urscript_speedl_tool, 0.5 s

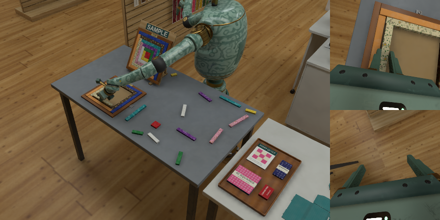R 153 1159 2533, -21 93 31, 78 -3 63, 110. L -388 1271 1514, -44 81 38, 66 0 75, 20. Base. Camera 1313, 0 67 74, 100 0 0

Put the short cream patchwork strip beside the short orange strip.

speedl(in_tool([0.000, 0.000, 0.000, 0.00, 0.00, 0.00]), a=5) # right
rq_move(0) # right
speedl(in_tool([-0.004, -0.003, 0.012, 0.00, 0.06, 0.00]), a=5) # left
rq_move(229) # left
set_base([0.000, 0.000, 0.000])
